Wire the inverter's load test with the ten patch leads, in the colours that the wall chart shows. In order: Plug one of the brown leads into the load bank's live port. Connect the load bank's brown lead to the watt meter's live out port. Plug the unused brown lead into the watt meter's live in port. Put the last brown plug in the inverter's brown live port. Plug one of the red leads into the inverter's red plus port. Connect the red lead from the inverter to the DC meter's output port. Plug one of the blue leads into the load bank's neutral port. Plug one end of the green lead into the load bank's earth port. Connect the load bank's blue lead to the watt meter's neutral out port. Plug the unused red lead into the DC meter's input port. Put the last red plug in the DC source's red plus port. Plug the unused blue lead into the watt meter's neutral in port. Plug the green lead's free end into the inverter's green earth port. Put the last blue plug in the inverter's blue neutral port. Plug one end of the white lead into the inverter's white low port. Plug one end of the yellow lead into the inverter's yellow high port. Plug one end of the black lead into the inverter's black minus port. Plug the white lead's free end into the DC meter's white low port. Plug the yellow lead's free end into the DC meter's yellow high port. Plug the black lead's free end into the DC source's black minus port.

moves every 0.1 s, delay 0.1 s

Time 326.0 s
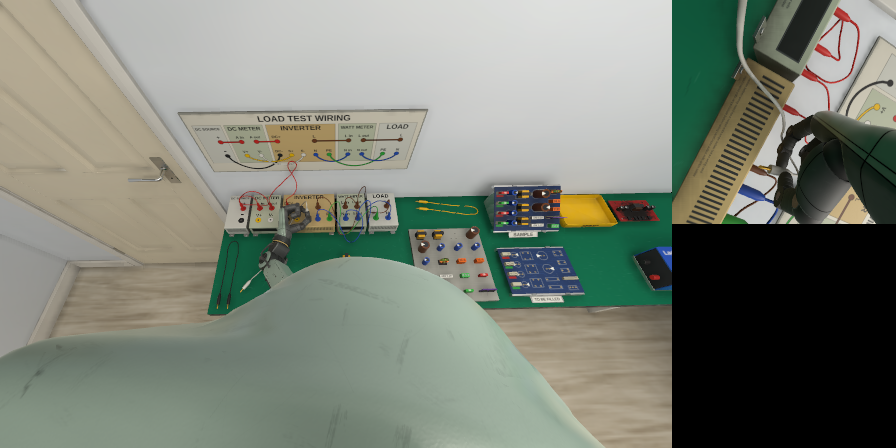C562 R473727388580511559442488581000t519543630i527564633m508554576r486552567e479655282 E515561

R500505500t506523486i503478484
R501505500t506520489i503481487m500500499
R500504501t505516492i503485490m500500498r500501499e485485522
R500502500t504513493i503487491m500500499e486486519
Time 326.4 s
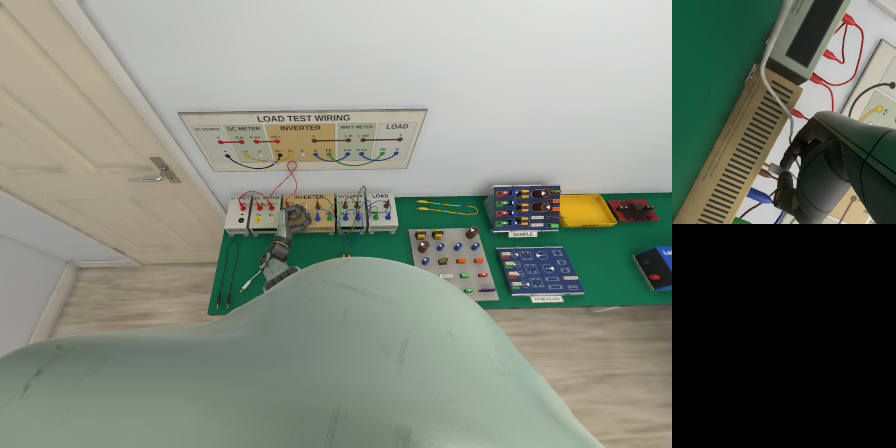C562 R473728388580511559442488581000t519543630i524565633m508555575r486552567e473650290 E515561

Rt504515492i503486490e494493508
Rt505517491i504484489m500500501r500500501
Rt505519489i504481487
Rt506521488i505480485
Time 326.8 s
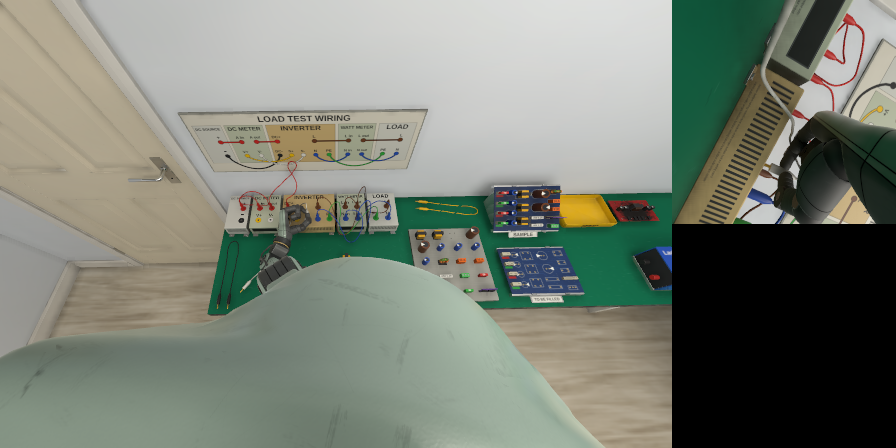C562 R473729388580511559442488581000t519543630i525565633m508554575r486552567e472648292 E515561

Rt505519490i504481487
Rt506521488i505480485
R500500500t507524485i506477482e505506493
R500498501t507525484i506476481e513515481
R500494500e519520473
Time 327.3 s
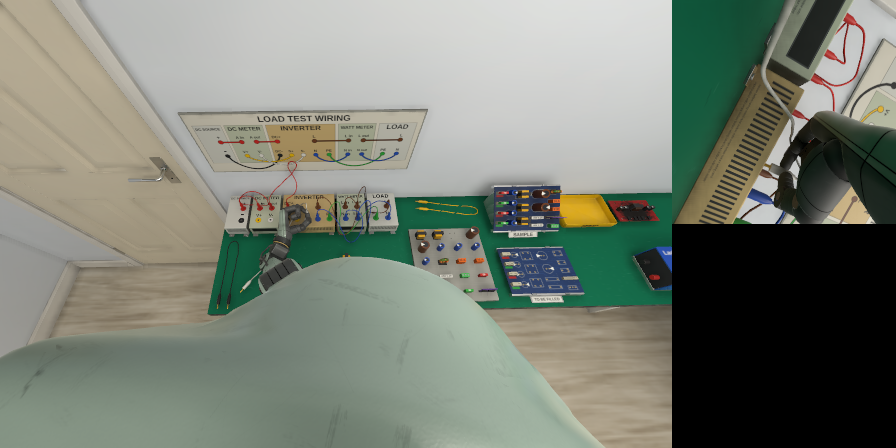C562 R473728388580512558443488581000t519543630i525565633m508555575r486552567e475651288 E515561

R501489499e521519471
R501484499e520517472
R500483499e517513477
R500489500
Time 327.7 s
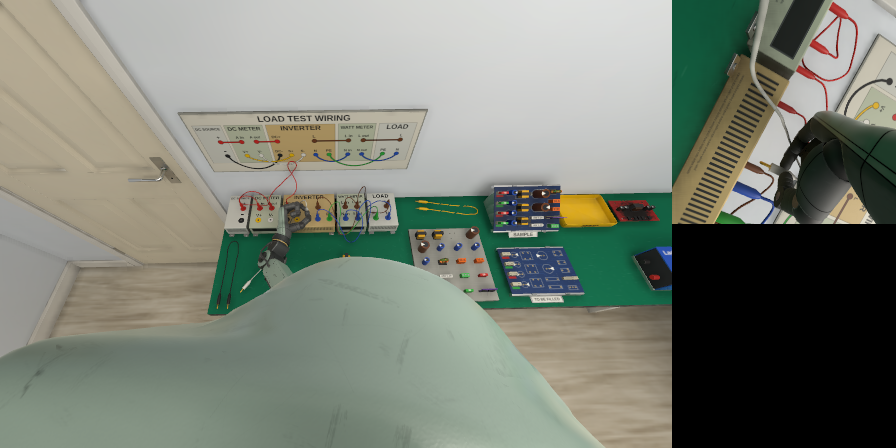C562 R473722388580512558443488581000t519543630i525565633m508555575r486552567e483658277 E515561

R500496500
Rt506524486i505477483
Rt506520489i505481486m500500499r500500499
Rt505516492i503485490m500500498r500500498
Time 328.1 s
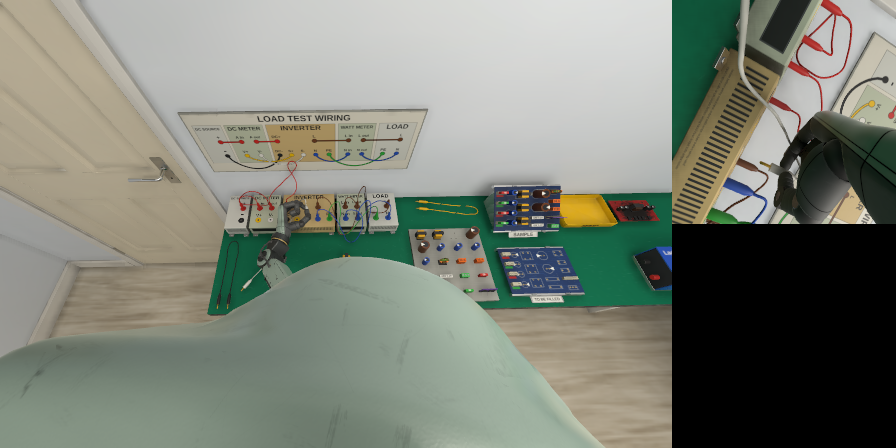C562 R473721388580512559442488581000t519543630i525565633m508555575r486552567e484659275 E515561

Rt505513493i503487491m500500499r500500499
R500500500m500500501
R500504500498500501500r500500501
R499508499495500503500
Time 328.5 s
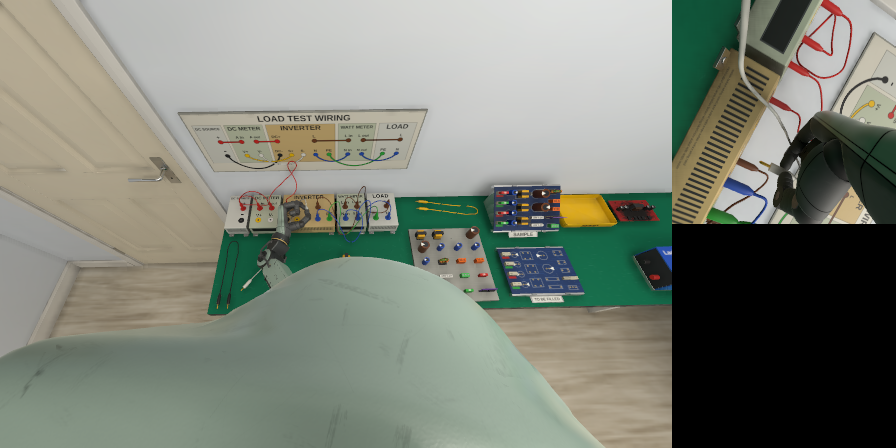C562 R473722388580513558443489581000t520543630i525565633m508554575r486552566e484659275 E515561

R499510498494500503500
R499509497495500503500
R500509498497499502500
R500508499498499501500
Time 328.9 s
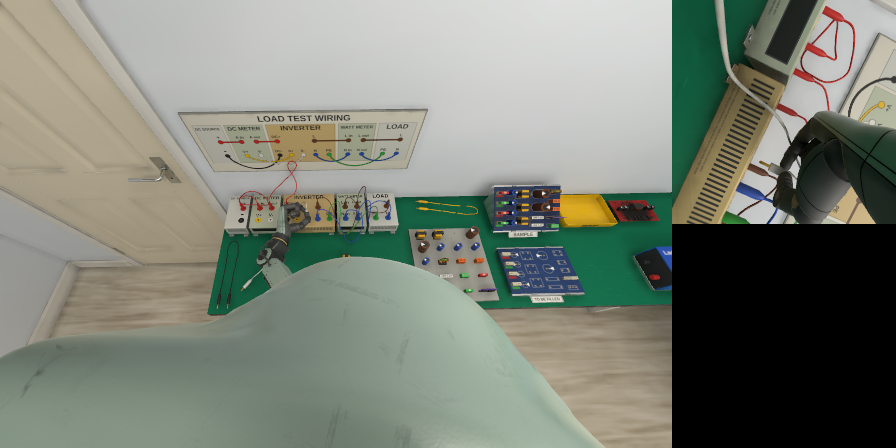C562 R473726387579520558443492581000t520543630i525565633m508555575r486552567e485659274 E515561

R500507500
R500505501
R500504500
R500503500
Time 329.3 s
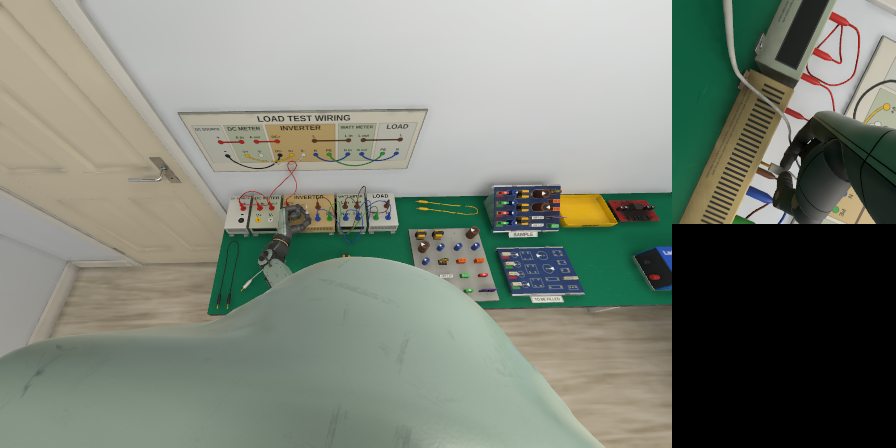C562 R473729387579521558442493581000t520543630i525565633m508555575r486552567e484659276 E515561

R500503500
R500503501
Rt504515493i503486491r500499501
R500502500t505517491i504484489
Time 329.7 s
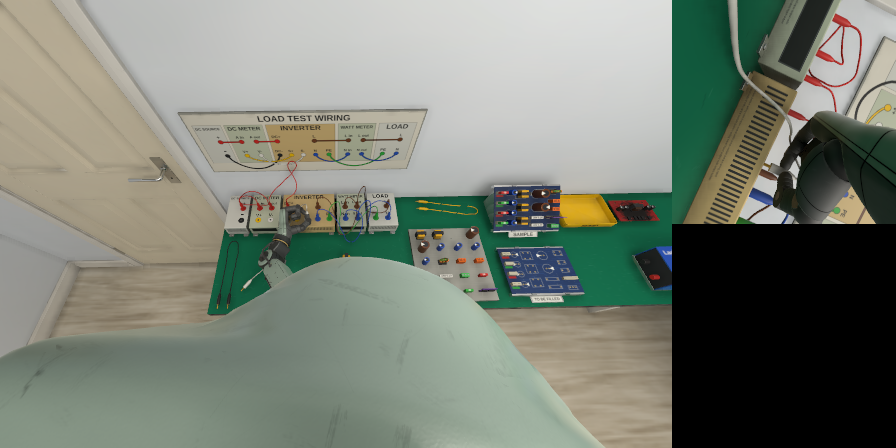C562 R473730387579521558442493581000t519543629i525565633m508555575r486552567e482658278 E515561

Rt505520489i504482487
Rt506522488i505480485
Rt506524486i505478483
Rt507526485i506476482
Rt507527483i506475480
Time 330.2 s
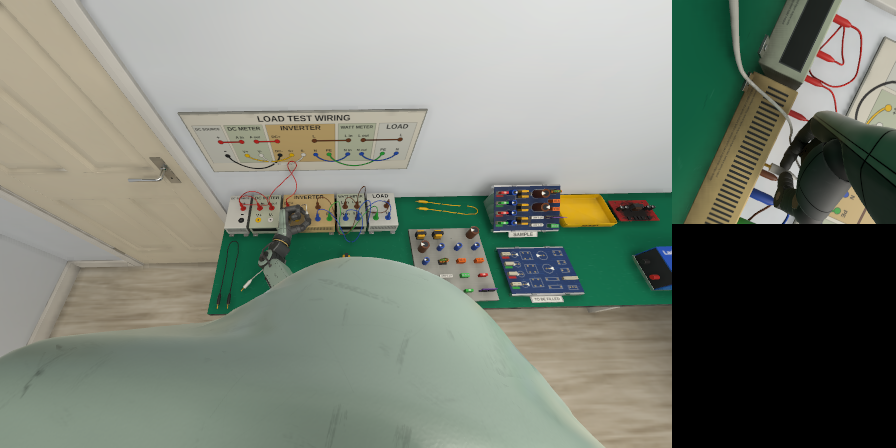C562 R473730387579521558442493581000t519543629i525565633m508555575r486551568e482658278 E515561

R500502498t507529482i506473479
R499503496i506473478
R499504496t507529481
R500504497
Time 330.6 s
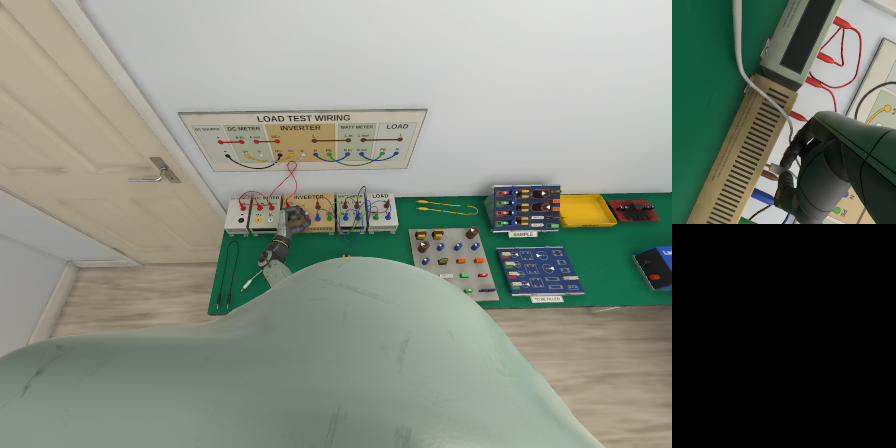C562 R472731386579521558442493581000t519544630i525565633m508555575r486551568e482658277 E515561

R501505498
R501507498
R501509497
R501510497
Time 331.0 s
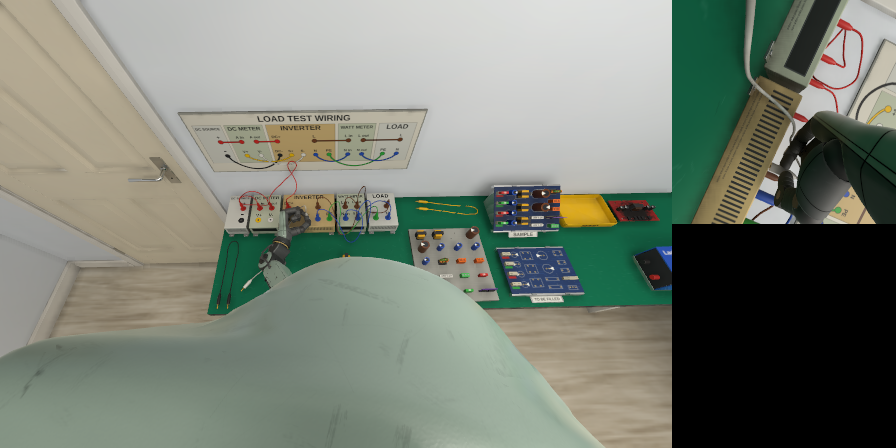C562 R472732386579521558442492581000t518545629i525565633m508555575r486551568e480657280 E515561

R501512497
R502512497
hold
R502510497
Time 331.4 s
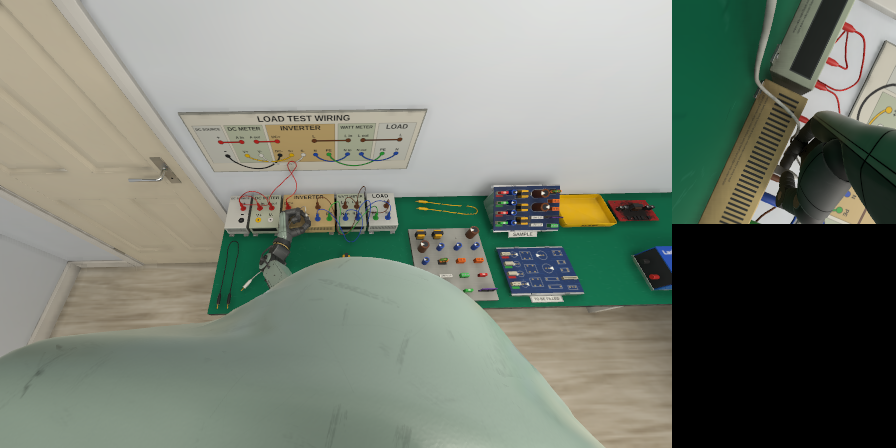C561 R472733387579520558442491581000t517545629i525565633m508555575r486551568e477654285 E515561

hold
hold
R501505499499500500500
R500501500501500500500t509522486i505478483m500499503r500499502
R500500500t507507494i502494492m500499507r500499506
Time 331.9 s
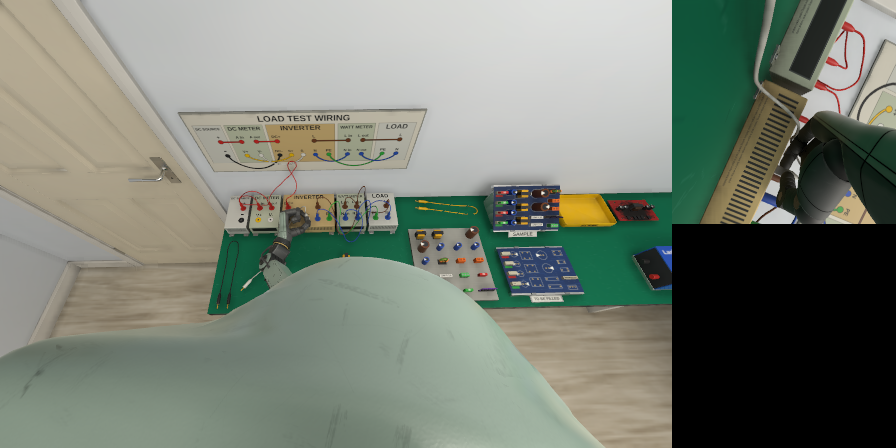C562 R472733387579521558443490581000t517545629i525565633m508554576r486551568e478655284 E515561

Rt505494499i499509497m500498511r500499506
Rt505491500i498512498m500501509r500499507
Rt504490501i498513500m500500507r500499506
Rt501494501i499506501m500500503r500499505
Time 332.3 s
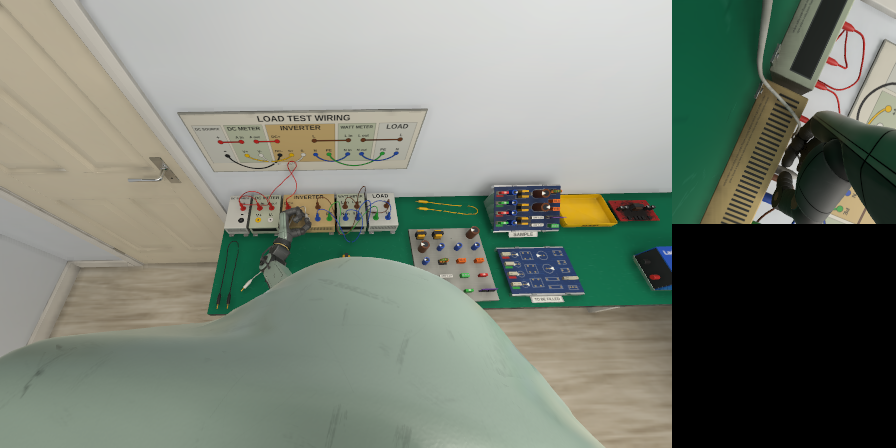C562 R472733386579520558442490581007t522538628i524575630m508553587r486550576e478655283 E515561

Rt500499500i500501500r500499503
R498499498m500500501
R495497496i500499500
R491493492
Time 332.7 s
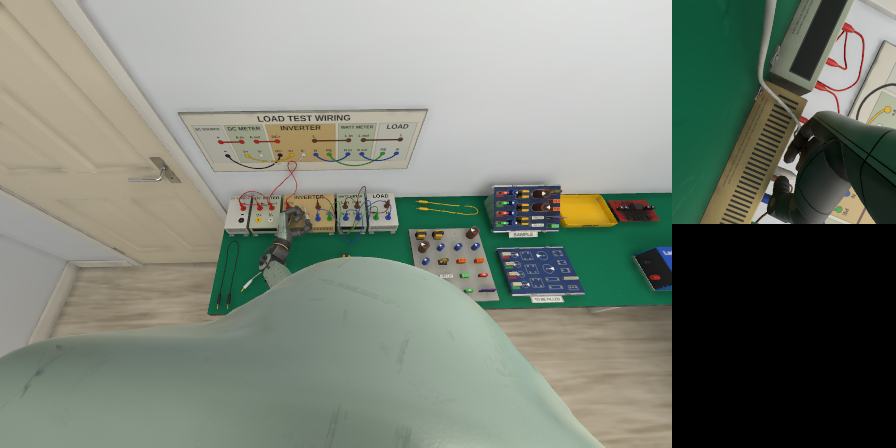C562 R471733385579520558443490581011t522535629i523578630m508553589r486548580e478655281 E515561

R487489490
R490485490500501502500
R494482491500502503500
R496480491500501503500
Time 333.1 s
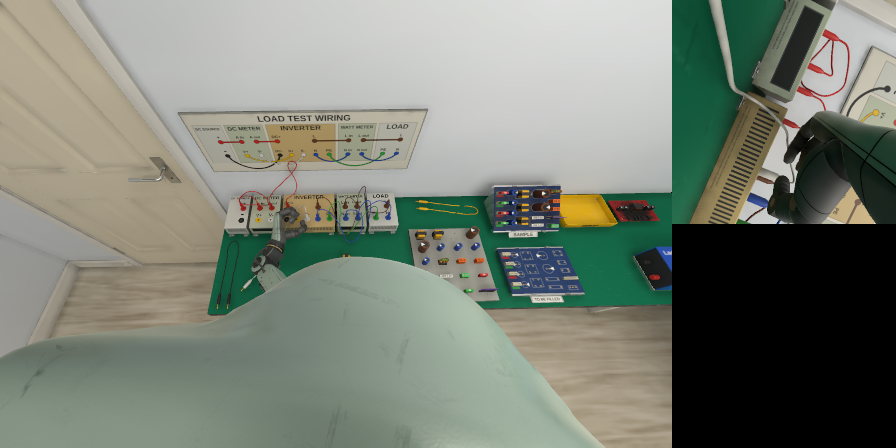C562 R467727381579522557444489582011t522535628i523577630m508553590r486548580e483660271 E515561

R503479493500502505500
R514478496500503509500
R521476498501504511500
R530476500501505512500
